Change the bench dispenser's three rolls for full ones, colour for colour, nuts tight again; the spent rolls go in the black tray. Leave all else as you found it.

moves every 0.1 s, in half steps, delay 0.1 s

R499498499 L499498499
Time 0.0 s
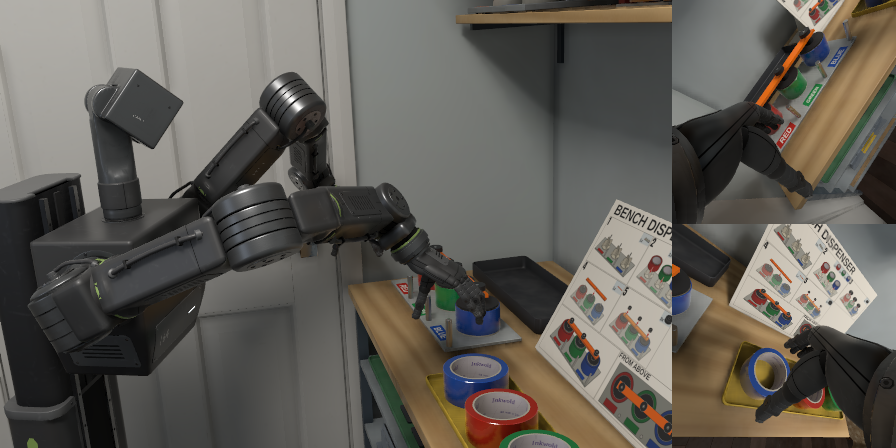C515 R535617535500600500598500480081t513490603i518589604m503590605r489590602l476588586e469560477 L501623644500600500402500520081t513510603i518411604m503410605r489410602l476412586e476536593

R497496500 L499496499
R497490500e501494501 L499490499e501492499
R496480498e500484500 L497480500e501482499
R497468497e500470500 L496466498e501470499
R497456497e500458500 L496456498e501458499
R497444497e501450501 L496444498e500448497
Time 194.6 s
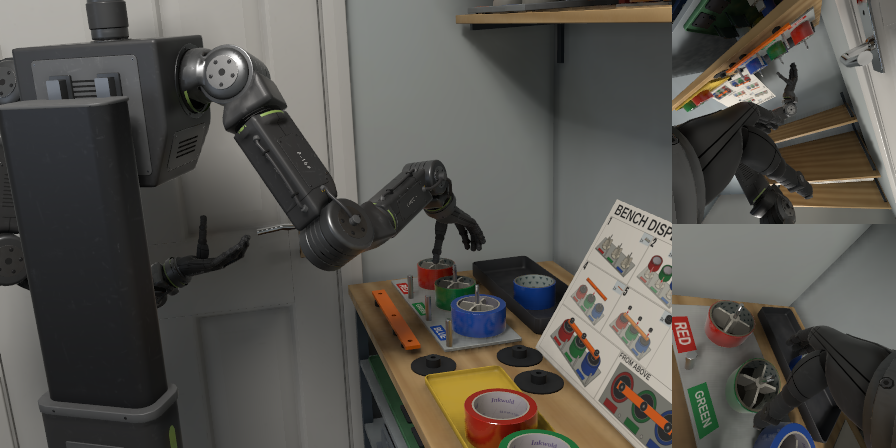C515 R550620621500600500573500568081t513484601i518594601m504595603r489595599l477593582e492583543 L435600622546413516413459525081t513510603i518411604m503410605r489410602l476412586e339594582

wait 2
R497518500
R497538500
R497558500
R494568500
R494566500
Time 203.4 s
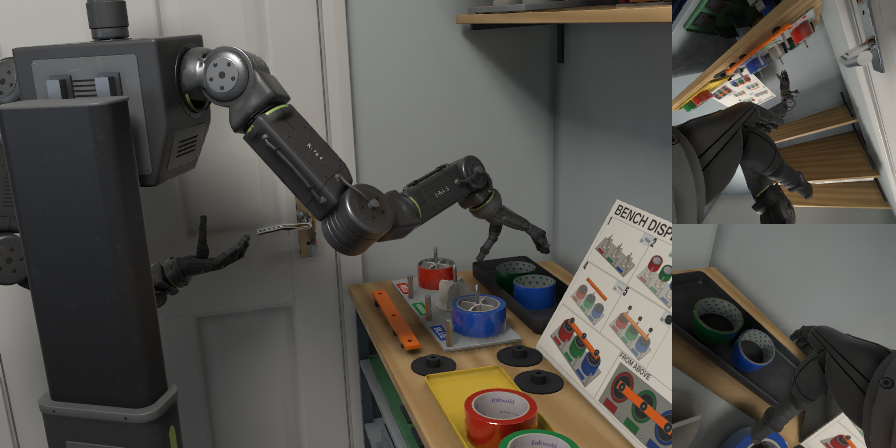C515 R576619606503600500598497518081t513475595i518603595m503603596r490604594l476598577e500579547 L435600622546412516413459525081t513510603i518411604m503410605r489410602l476412586e339594582

R459500337497528500500e422498403
R460500338499528499500e420492410
R461500340497528497500
R463500339497528497500
R466500339497528497500
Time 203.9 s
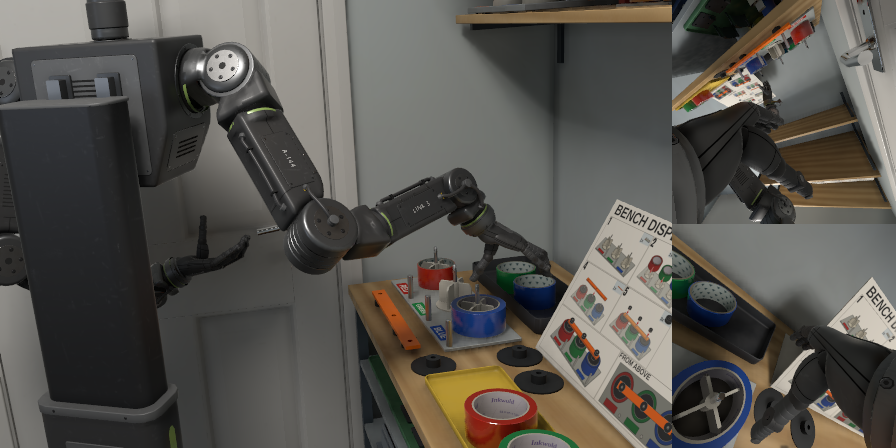C515 R569619576504600500600496501081t513475595i518603595m503603596r490604594l476598577e485579528 L435600622546412516413459525081t513510603i518411604m503410605r489410602l476412586e339594582

R466500339499528499500
R468500339499528499500e426476443
R471500339499528499500e431472449
R473500340497528497500e438472454
R474500339497528497500
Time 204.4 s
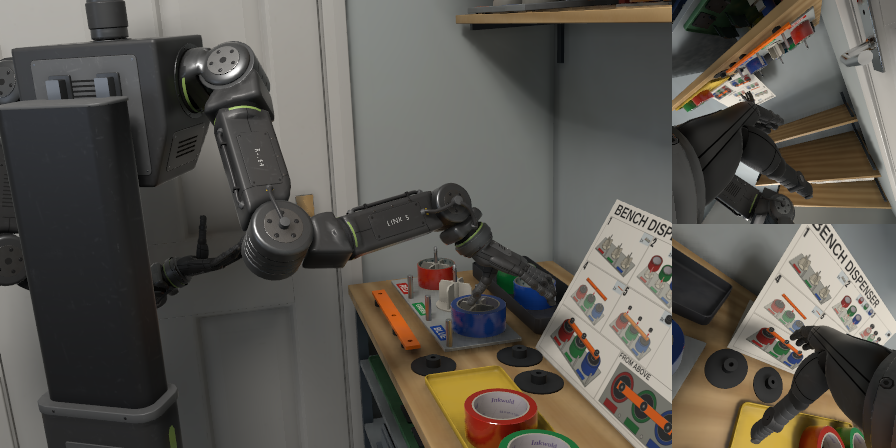C515 R563619546505600499598495483081t513475595i518603595m503603596r490604594l476598577e470576517 L435600622546412516412459525081t513510603i518411604m503410605r489410602l476412586e339594582

R475500340497528497500
R475500340499528499500
R478498341500528497500
R478498341500528497500
R481498341499528496500
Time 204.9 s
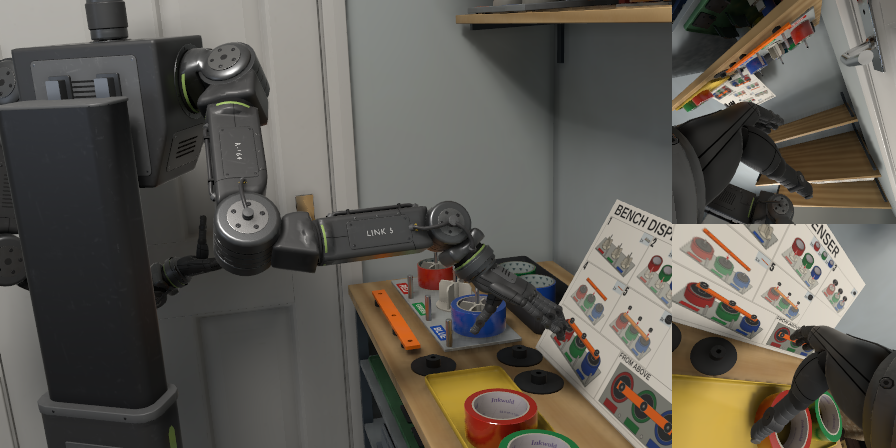C515 R559620515505600497594494465081t513475595i518603595m503603596r490604594l476598577e460570510 L435599622546412516413459525081t513510603i518411604m503410605r489410602l476412586e339594582

R481498341497526497500
R480498342497526497500
R481498346497526497500
R482500353497526497500e516492496
R485510378497522497500e522508509
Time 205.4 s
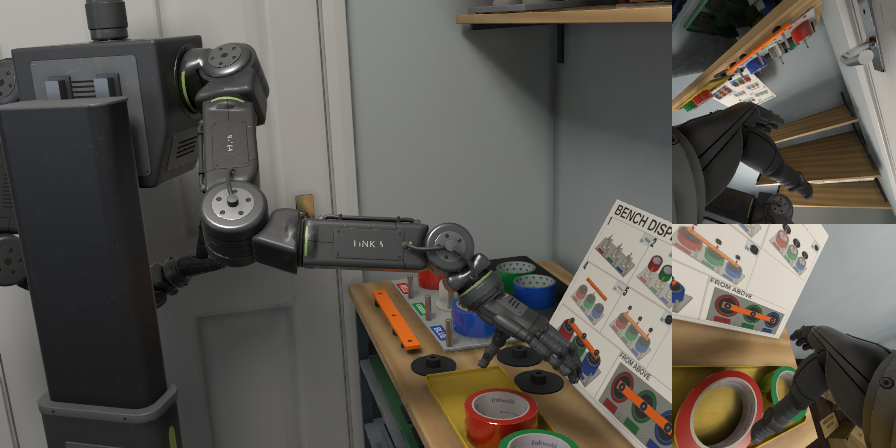C515 R555620485507600496586493450081t513475595i518603595m503603596r490604594l476598577e458565506 L435599622546412516413459525081t513510603i518411604m503410605r489410602l476412586e339594582

R488524408499516499500e525522521
R491532446499510499500
R495534474
R496524493
hold
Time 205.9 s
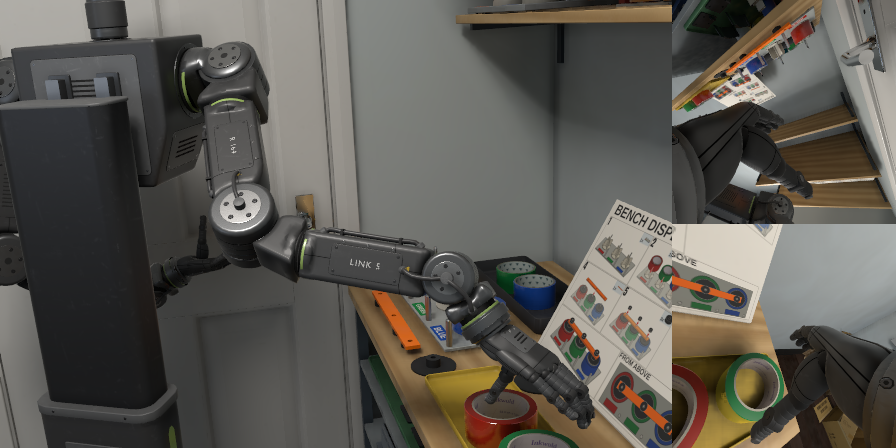C515 R553624467507600496580492441081t513475595i518603595m503603596r490604594l476598577e462567508 L435599622546412516413459525081t513510603i518411604m503410605r489410602l476412586e339594582

hold
R500500503
hold
hold
hold
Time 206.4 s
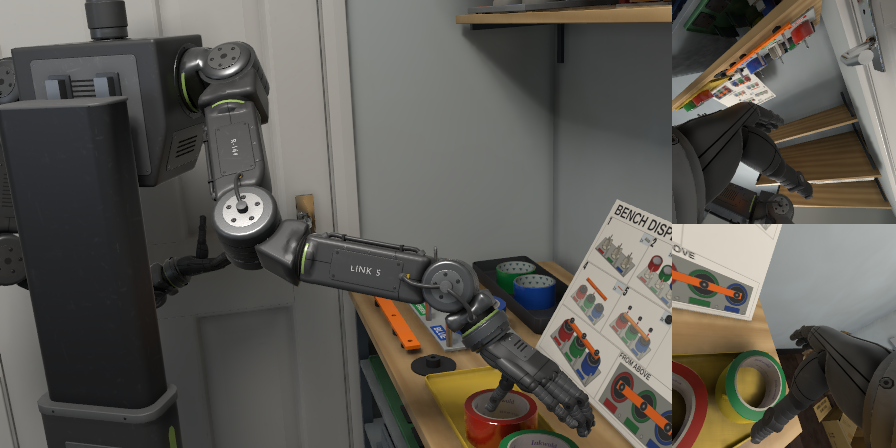C515 R553626467507600495580491441081t513475595i518603595m503603596r490604594l476598577e463568509 L435599622546412516413459525081t513510603i518411604m503410605r489410602l476412586e339594582

hold
R498498504
R500498506
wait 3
R501522507
R504544510
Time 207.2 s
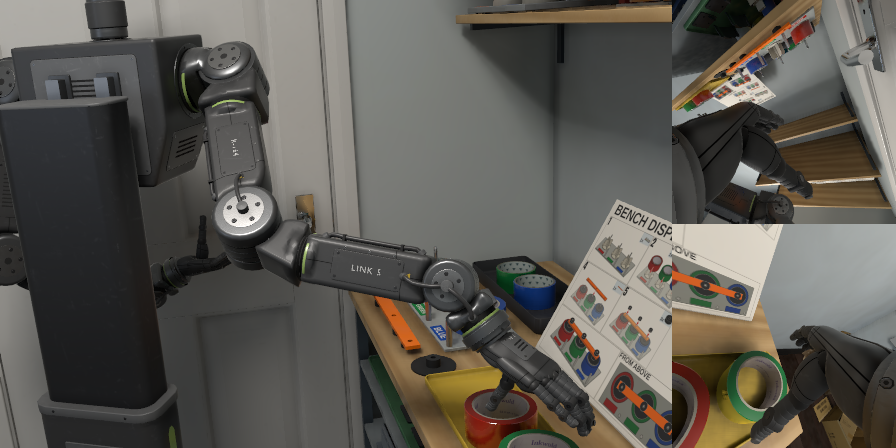C515 R554626467507600495580491441081t513475595i518603595m503603596r490604594l476598577e463568509 L435599622546412516412459525081t513510603i518411604m503410605r489410602l476412586e339594582

R504564510
R502570509
R501560507
R500544506
R498526504
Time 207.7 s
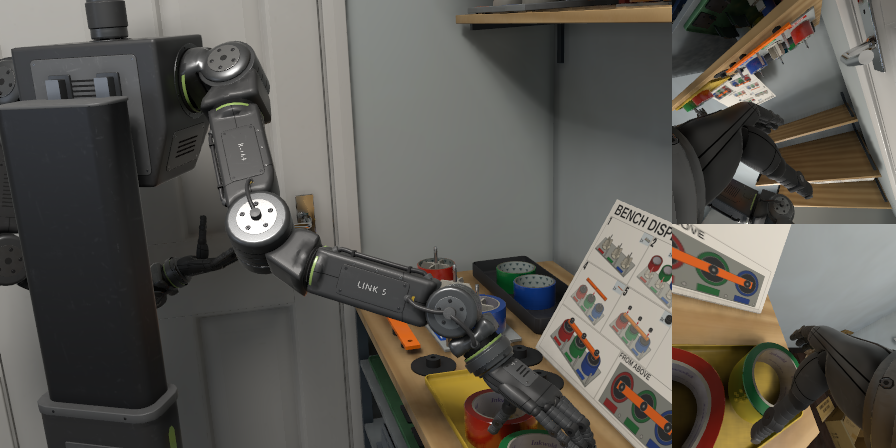C515 R554636468507600495580491441081t513475595i518603595m503603596r490604594l476598577e467571512 L435599622546413516413459525081t513510603i518411604m503410605r489410602l476412586e339594582

hold
hold
Rt500503502i500498502m500499502r500496502l500497502
Rt500508505i500492506m500493506r500491506l500492506
Rt500512507i500488508m500489508r500487508l500489508
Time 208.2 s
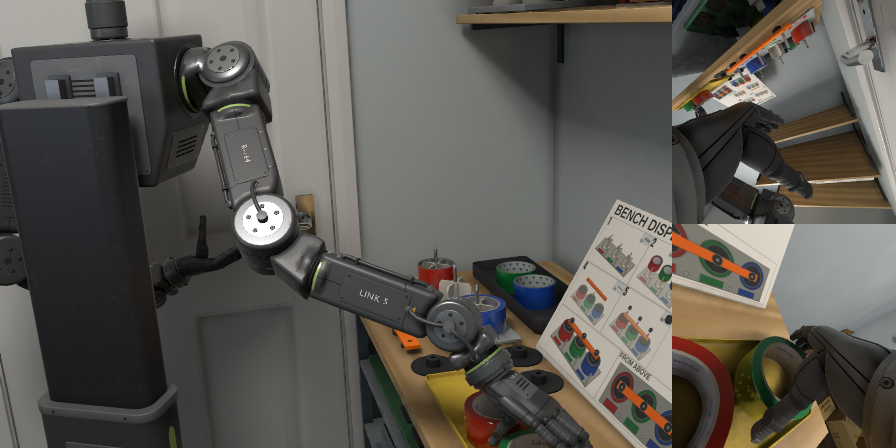C515 R554640468507600495580491441081t513476596i518603596m503603596r490603594l476598578e468572514 L435599622546412516413459525081t513510603i518411604m503410605r489410602l476412586e339594582

Rt500508505i500486508m500487507r500488506l500492506
Rt500501499i499494502m500498500r500495503l499500500
Rt501503500r500499500l500503498
Rt500505501i499496501m500502498
Rt499509504i500494503m500497501r500499500l500499501
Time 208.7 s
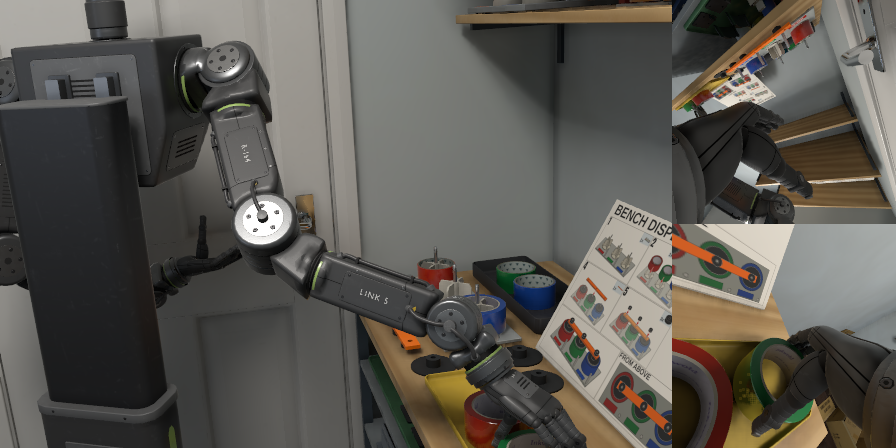C515 R555640468507600495580491441081t513480598i518595601m503596602r489593601l476588586e469572514 L435599622546412516413459525081t513510603i518411604m503410605r489410602l476412586e339594582

Rt499508503i500493503m500496502
Rt499508503i500491504m500495502
Rt500510503i500488505m500494502l500498501
Rt500510503r501498501
Rt500511503i499487505r501497501
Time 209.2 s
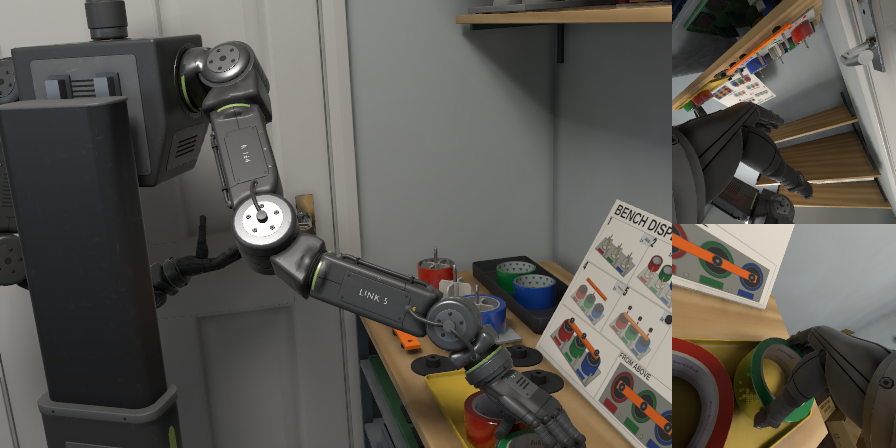C515 R555640469508600495580491441081t513485600i518596601m503595603r489593600l476586587e468572514 L435599622546412516412459525081t513510603i518411604m503410605r489410602l476412586e339594582

Rt499512503i499486505m500494501
Rt499513503i499485505m500493501r500496501
Rt499514503i499484505
Rt499515503m501492501
Rt499516504i499484505m501492502
Rt499517504i499483505m501491502
Rt499519504m500491502
hold
Rt499522504i499482505m500490502r501496501
hold
Rt499523504i499480506m501489502r501495501
R499498501
R499482501
R500460500
R500424500
